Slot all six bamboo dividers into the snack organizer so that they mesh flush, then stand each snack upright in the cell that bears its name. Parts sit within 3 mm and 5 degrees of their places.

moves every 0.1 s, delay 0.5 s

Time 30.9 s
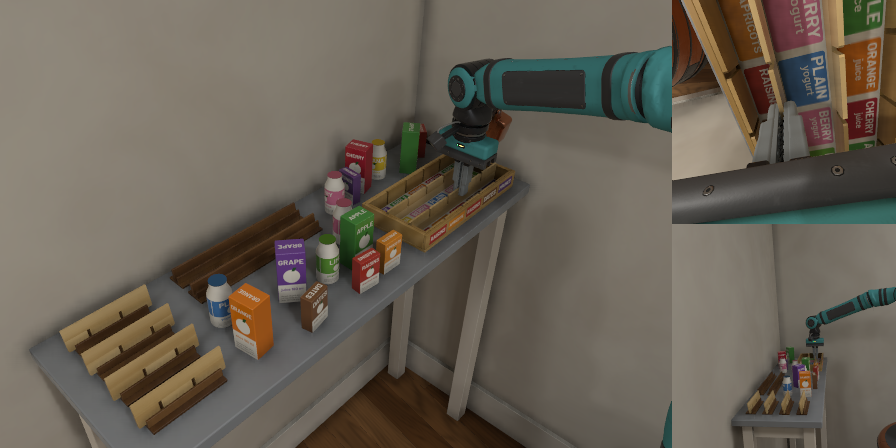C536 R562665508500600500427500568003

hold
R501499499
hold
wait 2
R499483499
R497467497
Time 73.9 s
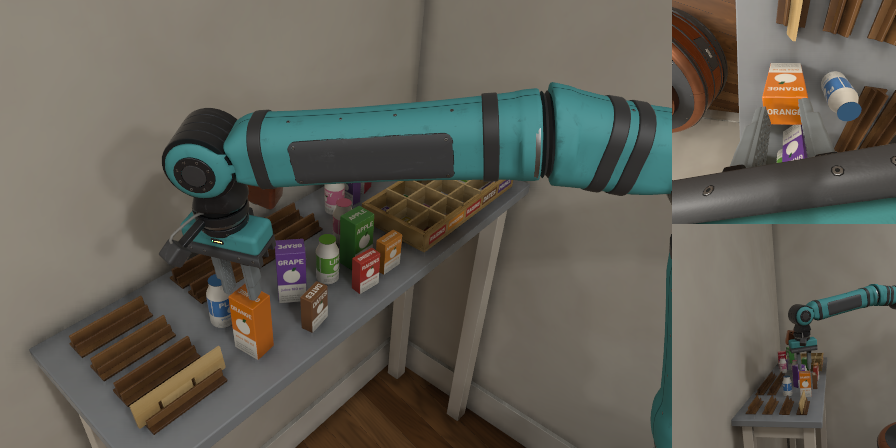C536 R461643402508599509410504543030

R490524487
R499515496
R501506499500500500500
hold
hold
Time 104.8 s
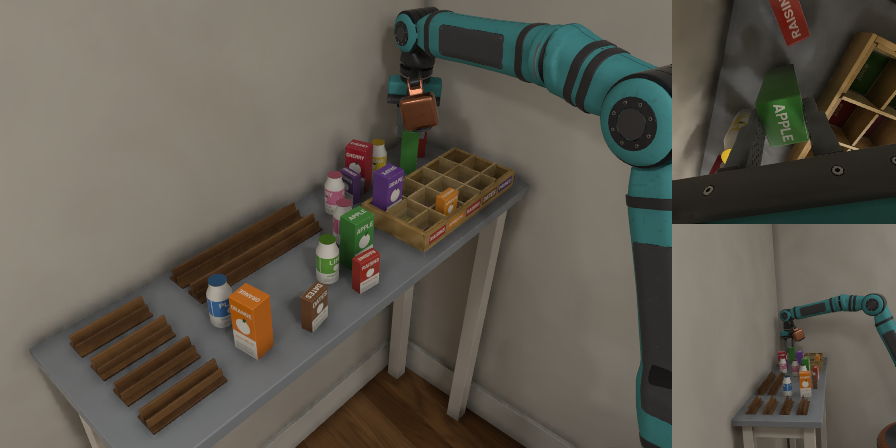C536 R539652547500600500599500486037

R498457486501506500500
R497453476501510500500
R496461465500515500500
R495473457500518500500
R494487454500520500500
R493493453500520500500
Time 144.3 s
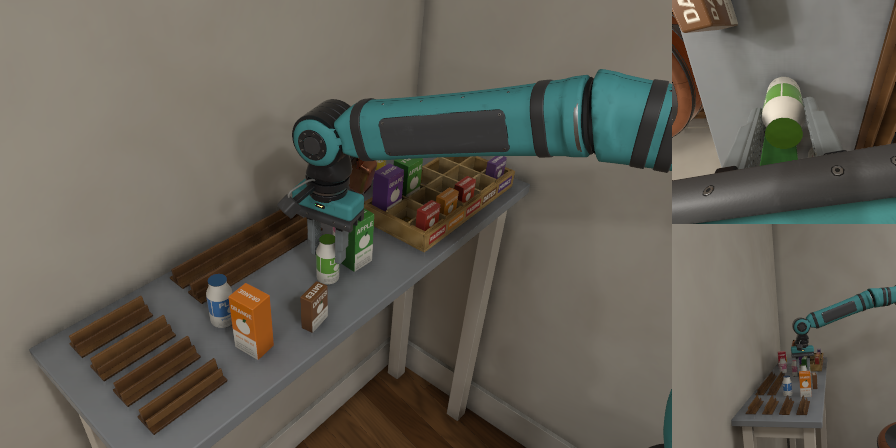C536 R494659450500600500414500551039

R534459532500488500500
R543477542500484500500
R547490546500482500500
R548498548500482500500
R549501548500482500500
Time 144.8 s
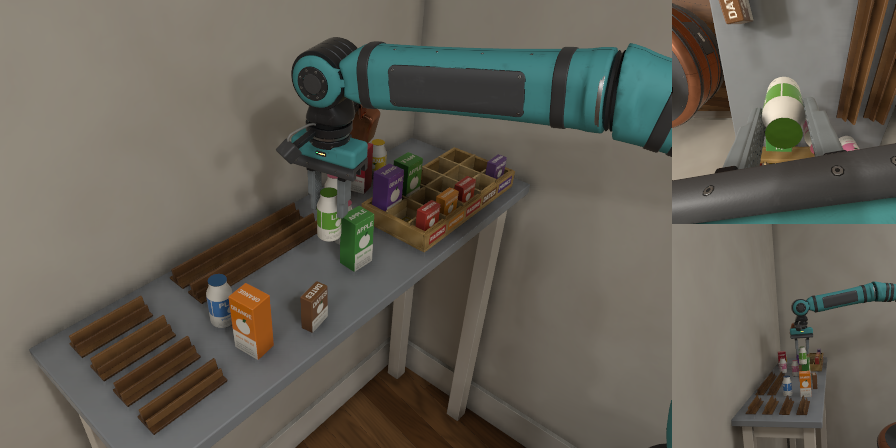C536 R496632452500600500412500548039

R550502548500482500500
R550502548501482500500
R549502548501481500500
R549503548501481500500
R549503548501481500500
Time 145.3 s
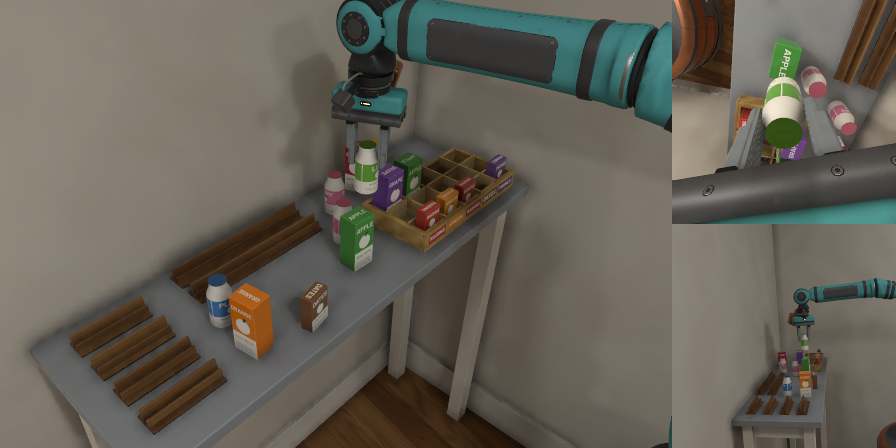C536 R515625471500600500403500525039

R549503549501482500500
R549502548501482500500
R549503548500482500500
R549505547500482499500
R548508547501482499500
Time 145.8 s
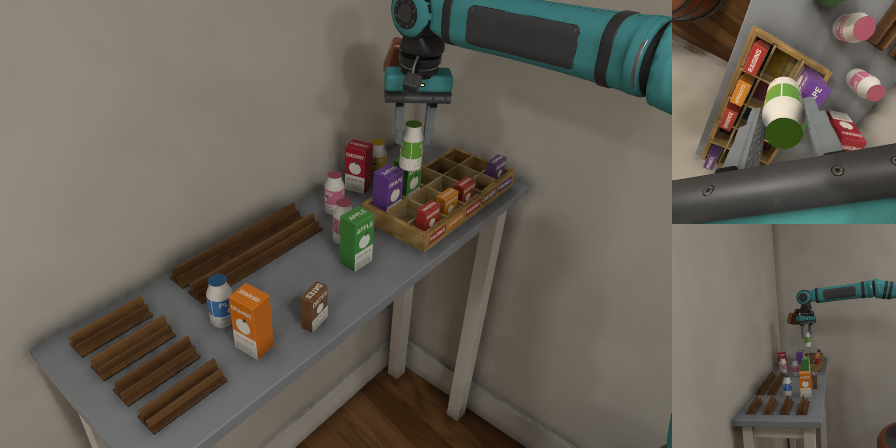C536 R536626493499600499400499496039

R546512545501483500500
R543518543501483500500
R537528537500486500500
R530536529501489499500
R518536517501493499500
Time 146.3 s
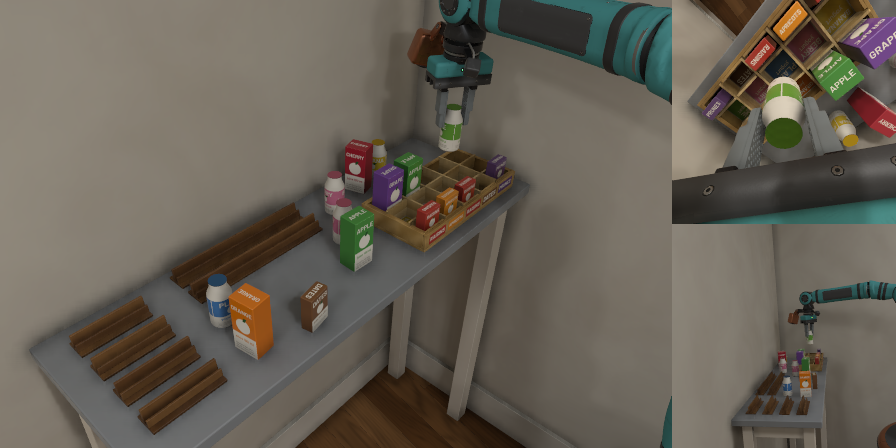C536 R558628514499600499405499468039

R508529506
R502517500500499500500
R500507499
hold
hold
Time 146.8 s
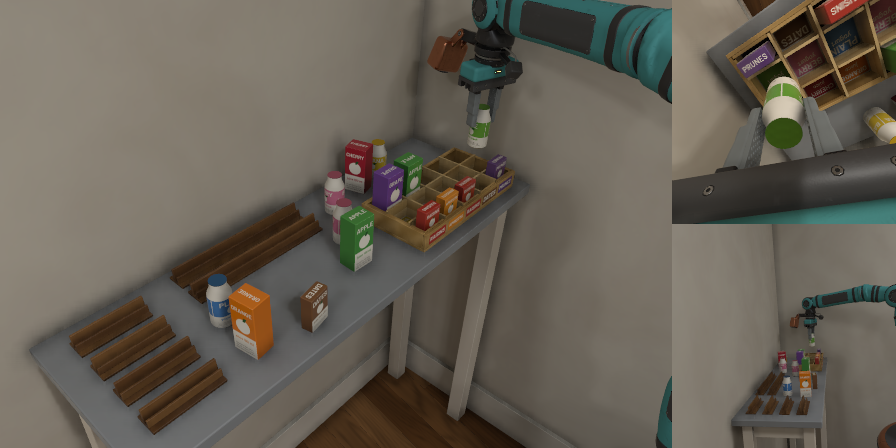C536 R574640532499600499415499448039

hold
hold
hold
R499499498
hold
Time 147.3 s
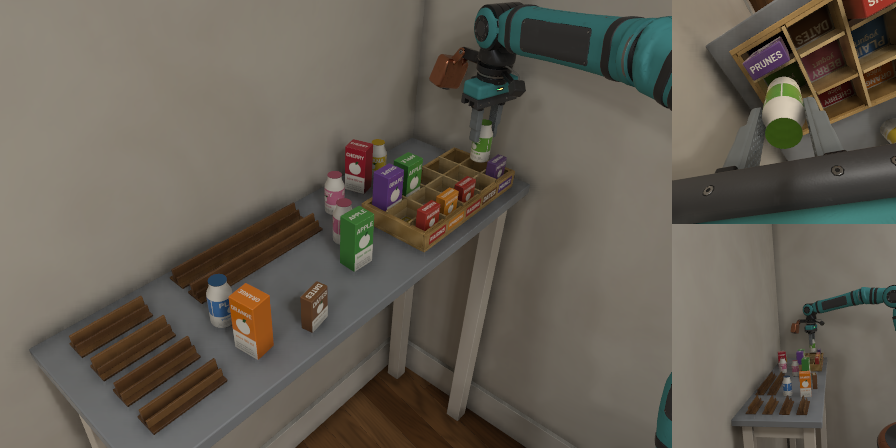C536 R575646533499600499415499447039

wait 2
R499510499
R499521499
R499528499
R500526499
R501520499
R501513499
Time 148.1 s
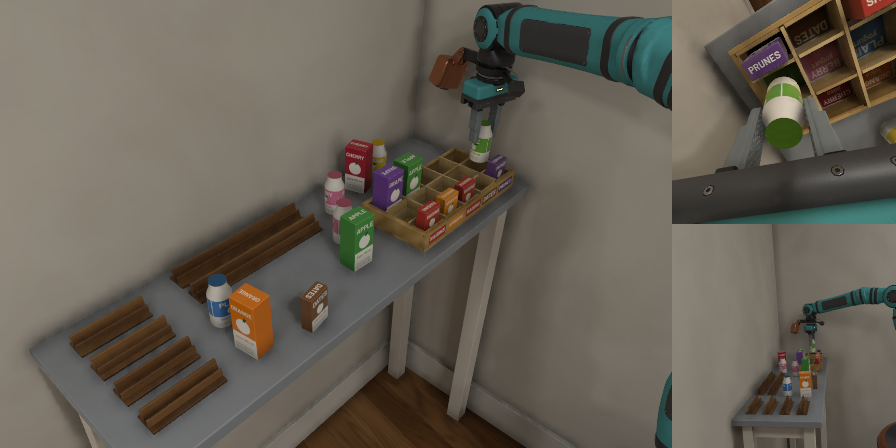C536 R575647532499600500415499447039

R500507499
R500503499
R500501499
R500501499501500500511
hold
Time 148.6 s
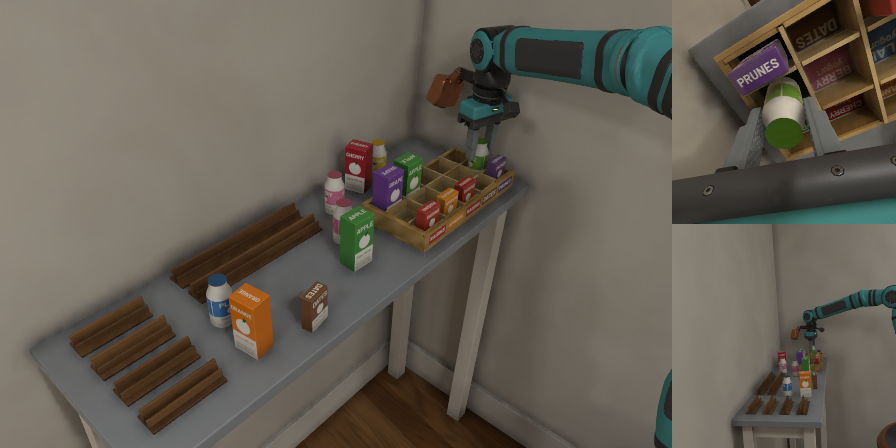C536 R575658532499600499415499447039

hold
hold
hold
hold
R500485499
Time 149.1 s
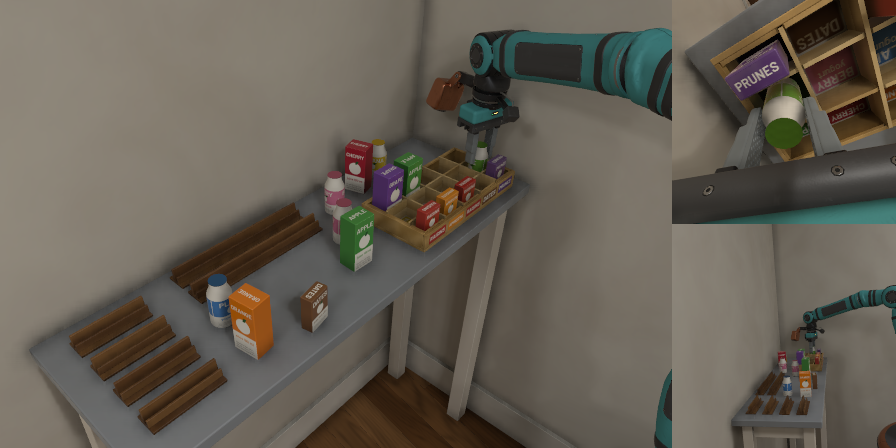C536 R575659532499600500415500447050

R499470498
R495453493500497500500
R490446485500493500500
R481452475500487500500
R473465465500482500482
R468482459500478500500
R467494457500477500500
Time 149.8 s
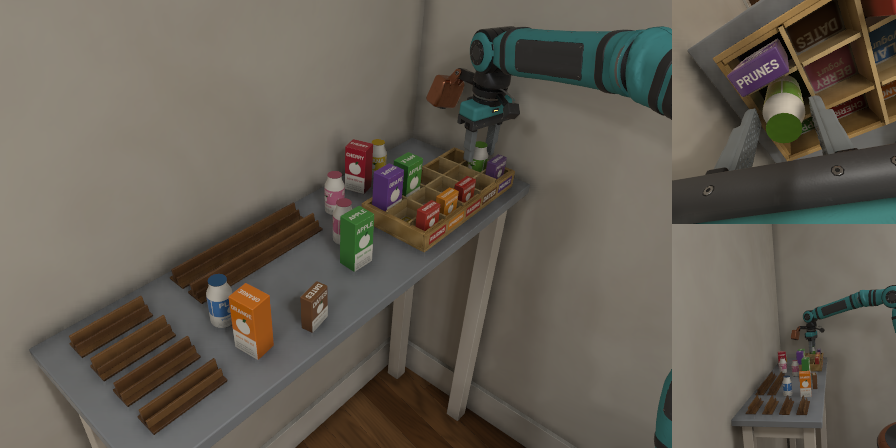C536 R575653532499600500416500447050

R467500456500477500500
R467502456499478500500
R467503456499478501500
R467503457500478501500
R467503457500477501500
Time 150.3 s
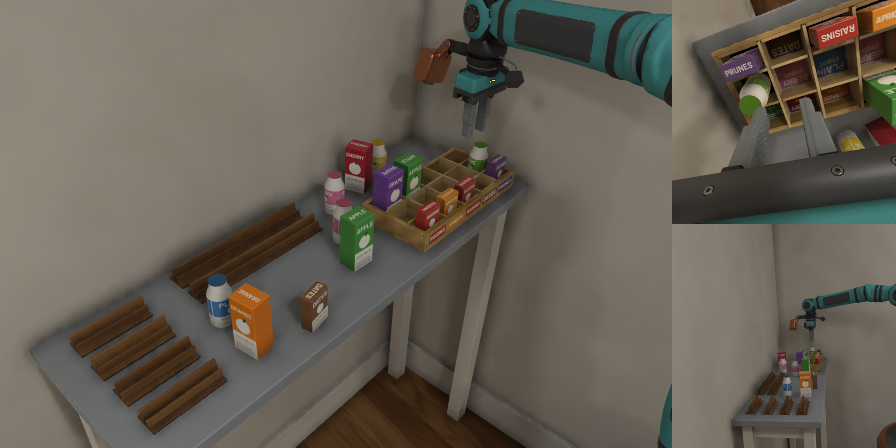C536 R565637519500600500431500428032

R467502457500477500500
R467503457499478500500
R467503457499478500500
R468503456500478501500
R467503457500477501500
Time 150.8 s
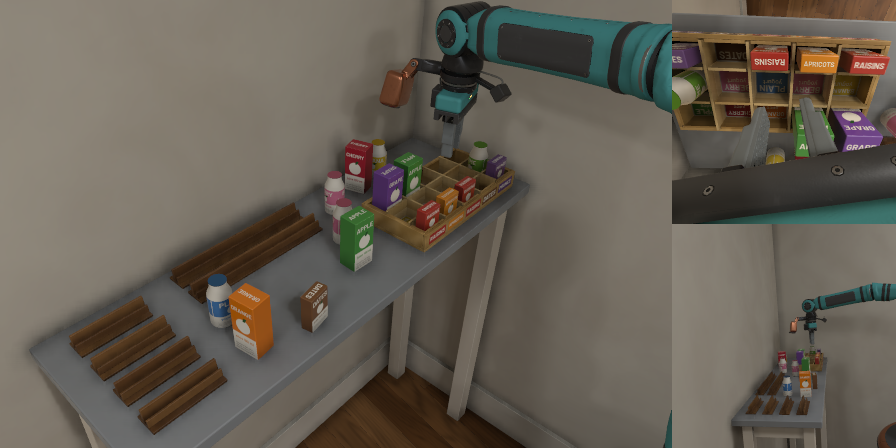C536 R550639500500600500460500408032

R467503457500477501500
R467503457499478500500
R468503457499478500500
R468502457499478501500
R467503457500477501500
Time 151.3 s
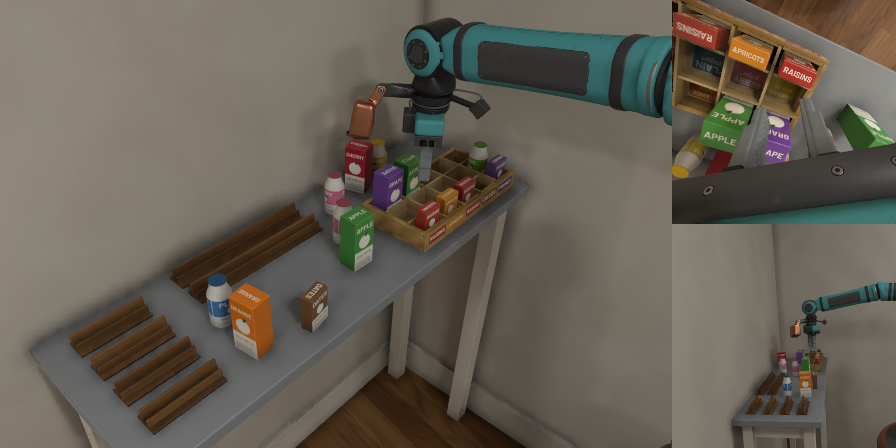C536 R535641481500600500494500400032

R467503457500477501500
R467503457500478500500
R468503457499478500500
R468503457499478500500
R468503457499477500500
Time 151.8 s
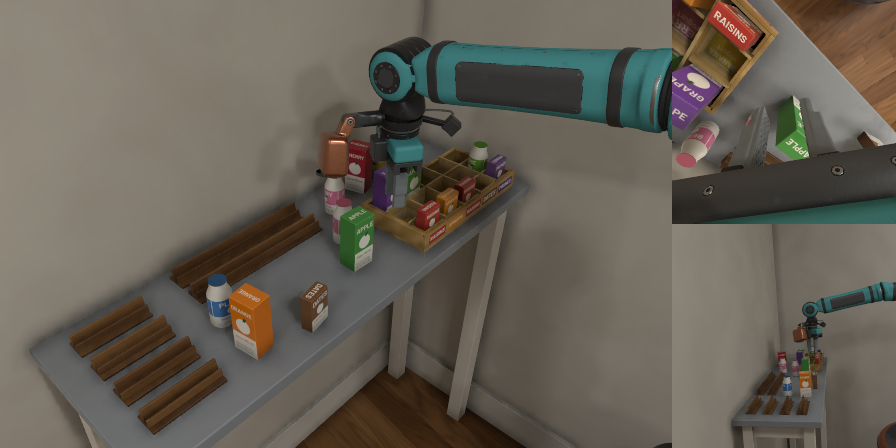C536 R520642462500600500529500404032

R468503457500477501500
R468503458500478501500
R469507459499479501500
R471511462499480500500
R479516472499485500500
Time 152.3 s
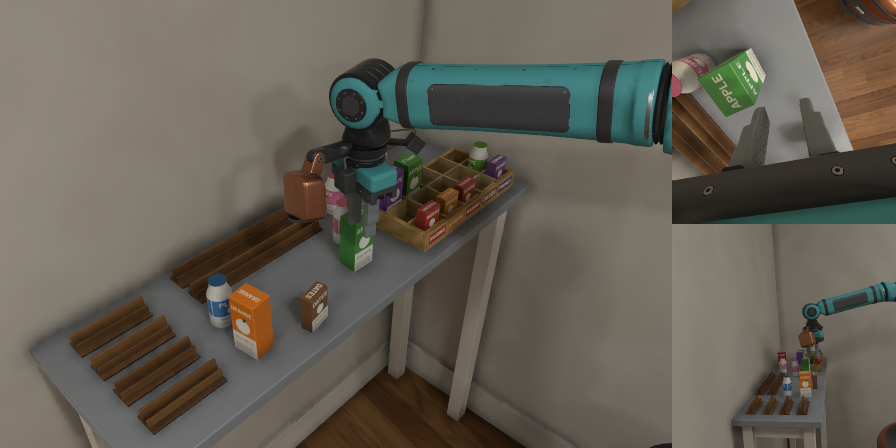C536 R506644443500600500560500420032

R488517483500491500500
R496513493
hold
hold
hold
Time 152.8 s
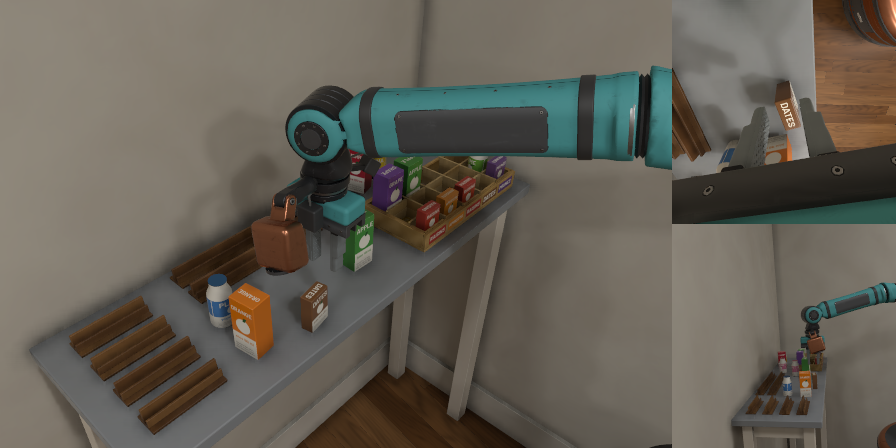C536 R491648425500600500583500444032

hold
hold
R502499500
R503499501
hold
hold
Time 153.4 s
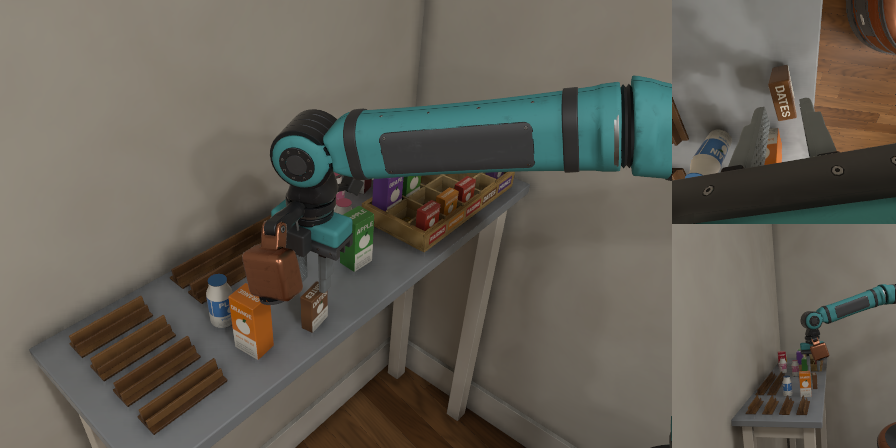C536 R489652422500600500586500449032

hold
R501509500500501500500
R501518501500503500500
R501522501
R501517501500502501497
R502510500
R501504500500500501497
